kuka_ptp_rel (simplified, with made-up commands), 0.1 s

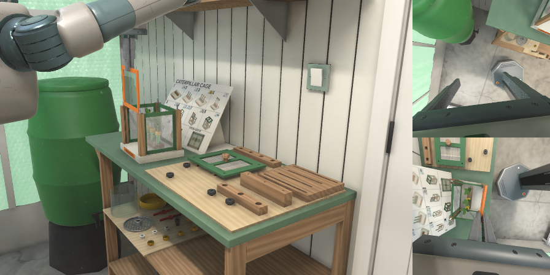R joints 114 25 -96 104 -69 87 17, 550 -55 348, 2 4 -100, -88 48 0, 5. L joints 110 79 -83 128 -70 108 -127, 397 420 338, 0 0 -100, 0 -100 0, 128. Torso joints 788. Base. Camera -484 -1012 456, 83 50 -26, 52 -86 0

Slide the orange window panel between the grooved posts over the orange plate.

R: PTP_REL {A1 -0.16, A2 0.02, A3 -0.09, A4 0.25, A5 -0.19, A6 -0.19, A7 0.19}
R: GRIP(0.0)
